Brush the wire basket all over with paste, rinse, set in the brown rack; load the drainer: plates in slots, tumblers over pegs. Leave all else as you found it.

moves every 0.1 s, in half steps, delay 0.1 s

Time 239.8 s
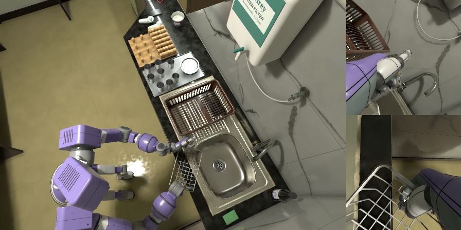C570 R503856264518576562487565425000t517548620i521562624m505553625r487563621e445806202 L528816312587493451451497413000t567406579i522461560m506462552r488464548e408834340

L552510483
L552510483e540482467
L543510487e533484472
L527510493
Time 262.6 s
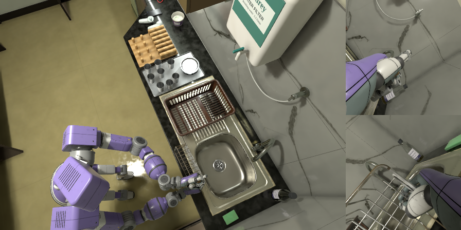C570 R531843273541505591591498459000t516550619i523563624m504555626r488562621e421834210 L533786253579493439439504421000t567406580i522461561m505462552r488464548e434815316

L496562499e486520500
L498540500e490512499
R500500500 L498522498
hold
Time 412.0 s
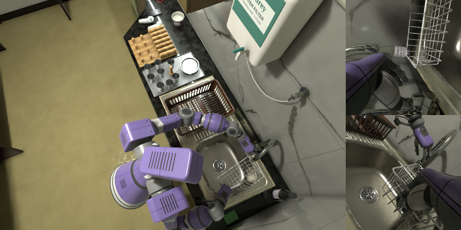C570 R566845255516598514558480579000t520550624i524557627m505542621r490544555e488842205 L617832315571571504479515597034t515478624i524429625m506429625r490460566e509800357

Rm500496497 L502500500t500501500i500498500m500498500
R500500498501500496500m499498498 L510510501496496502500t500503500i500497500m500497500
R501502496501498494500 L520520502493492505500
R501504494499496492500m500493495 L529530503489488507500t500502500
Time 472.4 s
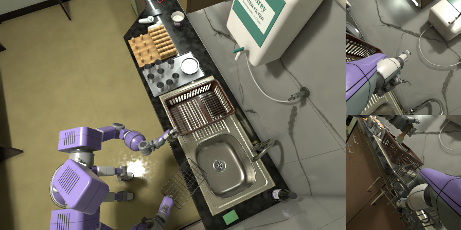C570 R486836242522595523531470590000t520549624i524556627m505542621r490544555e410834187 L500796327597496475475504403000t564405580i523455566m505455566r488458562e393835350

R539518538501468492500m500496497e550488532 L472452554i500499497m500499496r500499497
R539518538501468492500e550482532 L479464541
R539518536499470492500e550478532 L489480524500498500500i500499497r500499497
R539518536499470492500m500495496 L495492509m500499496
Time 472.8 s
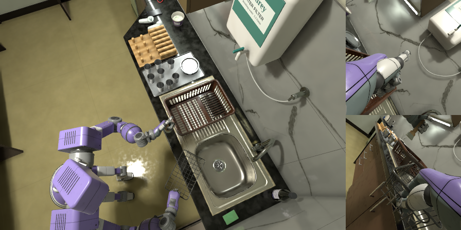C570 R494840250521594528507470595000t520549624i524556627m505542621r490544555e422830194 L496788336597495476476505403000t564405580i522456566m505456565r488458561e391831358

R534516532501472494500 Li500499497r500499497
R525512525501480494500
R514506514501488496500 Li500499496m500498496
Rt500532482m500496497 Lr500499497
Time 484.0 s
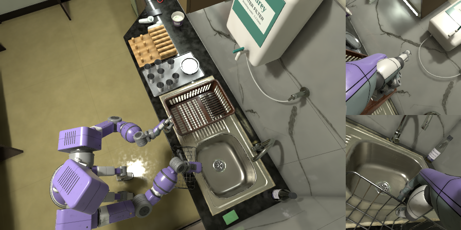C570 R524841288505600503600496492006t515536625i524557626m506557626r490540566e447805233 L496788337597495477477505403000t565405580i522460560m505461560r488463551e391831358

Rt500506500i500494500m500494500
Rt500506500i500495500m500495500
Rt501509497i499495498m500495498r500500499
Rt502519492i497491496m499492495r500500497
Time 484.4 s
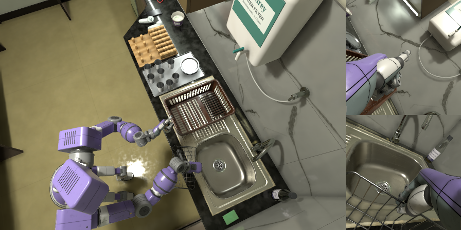C570 R524841288505600503600496492000t514541625i524552626m507551626r490540566e447805233 L496788337597495477477505403000t565405580i522460560m505461560r488463551e391831358

Rt503520491i497491495
Rt502513495i498493497m499495497r500500497
Rt502513495i498492497m499494497r500500497
R500498500500498500500t502513495
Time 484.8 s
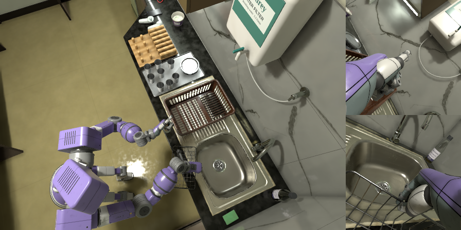C570 R524842288505600503600496492000t515544623i524552625m506550624r490540562e447805233 L496788337597495477477505403000t565405580i522460560m505461560r488463551e391831358

R500498504498494500500m500494497r500500497
R501498506498488500500r500501497
R504496514498476500500
R504496518498466500500r500501497
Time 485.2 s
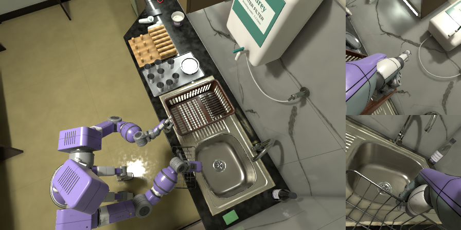C570 R525841290504600502600496502000t515543624i524552626m506550624r490541558e447804233 L496788337597495477477505403000t565405580i522460560m505461560r488463551e391831358

R502496518500462498500r500501498
R498496516500462496500r500501498
R496496517500462496500t502515494m499493497r500501499
R494498517501462494500t502519492i497489496m499492496r500501499
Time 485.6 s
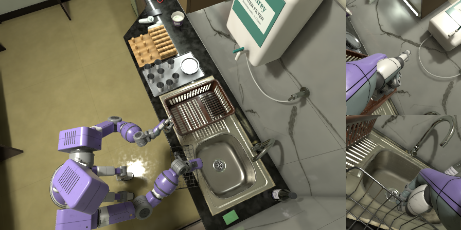C570 R525840294506600502595494530000t515543624i524552626m506550624r490542556e448804230 L496788337597495477477505403000t565405580i522460560m505461560r488463551e391831358

R492498515501462494500t503522490i497488495m499491495
R490498513499462492500t503525488i496486494m499489494
R488498514499464492500t503527486i496485493m499488493
R487500512499464494500t504530484i495483492m499487492
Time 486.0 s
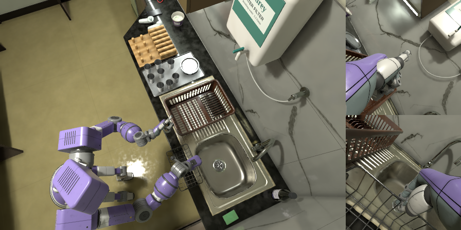C570 R523840297511599504583488555000t515544623i524552626m505548624r490543556e448806227 L496788337597495477477505403000t565405580i522460560m505461560r488463551e391831358

R485498512499464494500
R483498512497462492500e504494483
R483500510495462493500t504527485
R483498508495462495500
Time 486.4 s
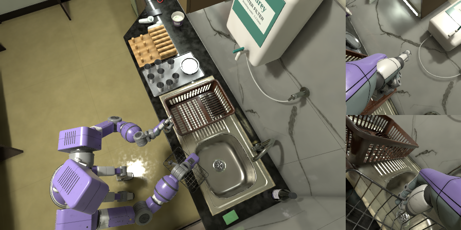C570 R520840300516599506564485576000t515548622i525551625m505546623r490543556e448805223 L496788337597495477477505403000t565405580i522460560m505461560r488463551e391831358

R481498508496462497500t504525486
R481498506496462499500
R480498504494464499500
R478498505494464499500
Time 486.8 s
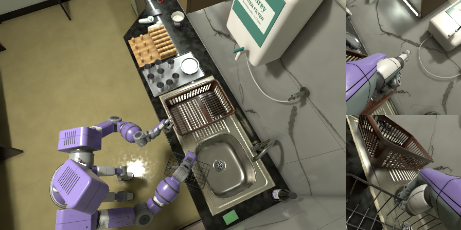C570 R516840301516598507540487591000t515548622i525551625m505546623r490543556e449804223 L496788337597495477477505403000t565405580i522460560m505461560r488463551e391831358

R476498505494462497500
R478498503492462497500
R478496501492462499500
R476498501494462499500i493483492
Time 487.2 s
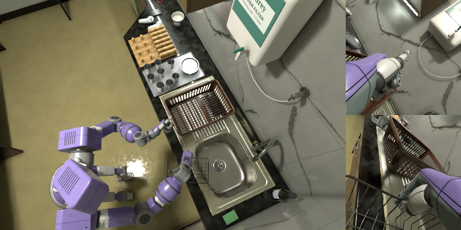C570 R511840302516598507512491599000t515548622i526551625m505546623r490543556e450802224 L496788337597495477477505403000t565405580i522460560m505461560r488463551e391831358

R476498499494464497500
R477498497492464497500
R477498497492462497500
R477498495494462497500
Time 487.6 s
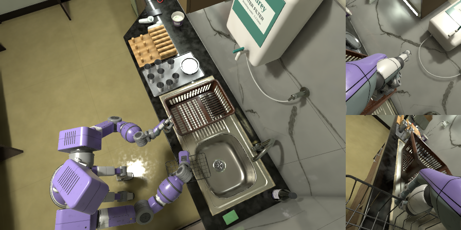C570 R506840301516598507485496599000t515548622i526550625m505546623r490543556e450800226 L496788337597495477477505403000t565405580i522460560m505461560r488463551e391831358

R477498493494462499500
R477498493492462499500
R479496493492462497500
R479496491494464497500t505524487i492482491
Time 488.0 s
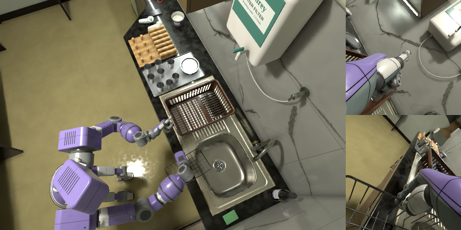C570 R501839300516598507457501590000t515548622i526551626m505546623r490543556e451797229 L496788337597495477477505403000t565405580i522460560m505461560r488463551e391831358

R478498489494464497500
R482500486492462497500
R482498488492462497500
R482498488494464497500
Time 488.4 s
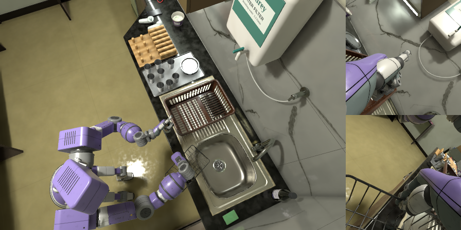C570 R497839297516598507434506575000t515548622i525551626m505546622r490543556e452794233 L496788337597495477477505403000t565405580i522460560m505461560r488463551e391831358

R484498486494464497500e505478511
R486498484494462497500e507470511
R488498481492462497500e506468513
R488500483492462499500e504468514
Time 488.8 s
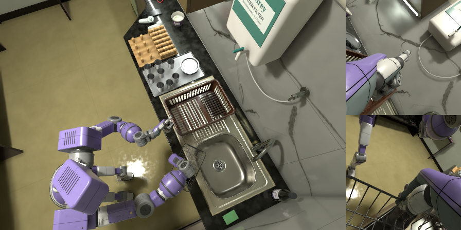C570 R493839294516598507416510553000t515548622i525551626m505546622r490543556e453789235 L496788337597495477477505403000t565405580i522460560m505461560r488463551e391831358

R490502483494464499500e504474516
R494504483494466497500e500482514
R496502486496474497500e499486512
R495504493496482499500e497490506
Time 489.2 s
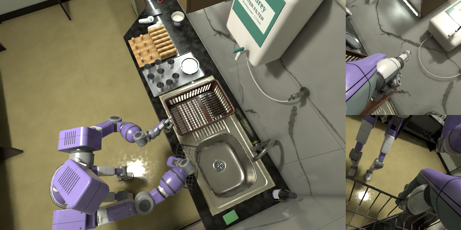C570 R492840290516599507406513531000t515548622i524551626m505546622r490543556e453784238 L496788337597495477477505403000t565405580i522460560m505461560r488463551e391831358

R498500496
hold
hold
R500500500500500498500
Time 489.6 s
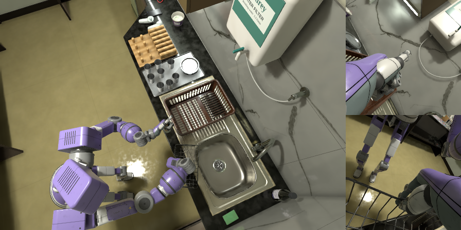C570 R491840290515599506405513527000t515548622i525551626m505546622r490543556e453783239 L496788337597495477477505403000t565405580i522460560m505461560r488463551e391831358

hold
hold
R500500500500504500500
R498502500499508504500
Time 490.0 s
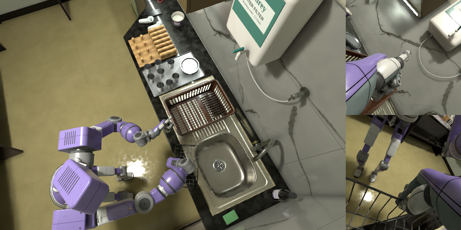C570 R491840290515599506405513528000t515548622i525551626m505546622r490543556e453784238 L496788337597495477477505403000t565405580i522460560m505461560r488463551e391831358

R496506499497514506500
R496510497495516509500e499498506
R498512496495516509500i494481490
R498510498497514506500
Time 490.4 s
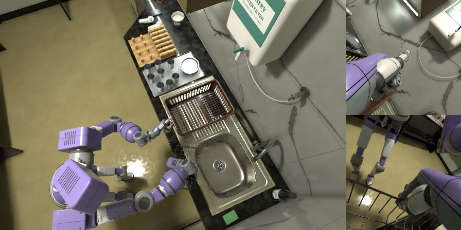C570 R490843289509600502408508538000t515548622i524551626m505546622r490543556e453784240 L496788337597495477477505403000t565405580i522460560m505461560r488463551e391831358

R498510500
R500506500
R500502500
hold
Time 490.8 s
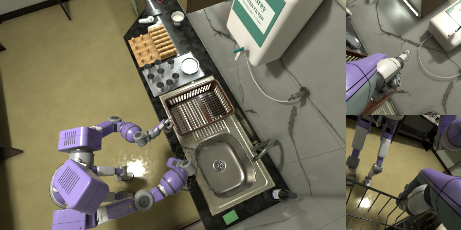C570 R490844289508600501409507540000t515548622i523551625m505546622r490543556e452785240 L496788337597495477477505403000t565405580i522460560m505461560r488463551e391831358

hold
hold
R500500500500500500500t503513494i497489495m500494497
Rt500501500i500499500m500499500
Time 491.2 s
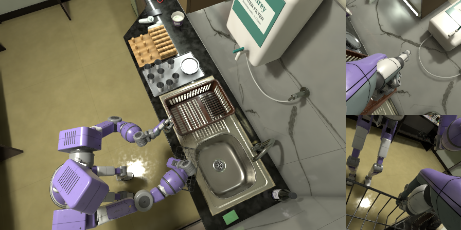C570 R490844289507600501409506541000t515548622i523551625m504546622r490543556e452785240 L496788337597495477477505403000t565405580i522460560m505461560r488463551e391831358

Rt500499500i500501500m500501500
Rt501499500i500501500m501502500
Rt500498500i500502500m500503500
Rt500497500i499502499m500503500
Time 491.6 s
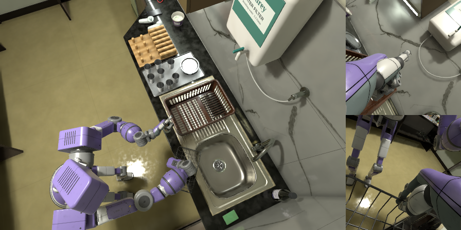C570 R490844289508600501409506540000t515547622i524554626m505547622r490543556e452785241 L496788337597495477477505403000t565405580i522460560m505461560r488463551e391831358

Rt500489501i500508499m500511501r500499503
Rt500481502i501515499m500514502r500497506
Rt500479502i500517498m500524503r500497507
Rt500487501i500509500m502516502r500498506
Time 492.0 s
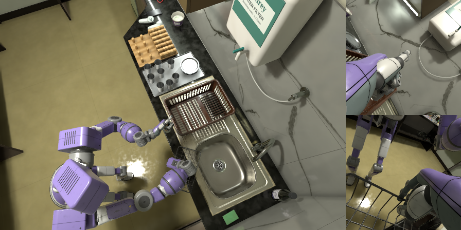C570 R490844289508600501409507540018t515531624i524567625m505561624r490540561e452785240 L496788337597495477477505403000t565405580i522460560m505461560r488463551e391831358

Ri499502500m502508501r500500505
Ri500498501m501500500
hold
Rm500499500
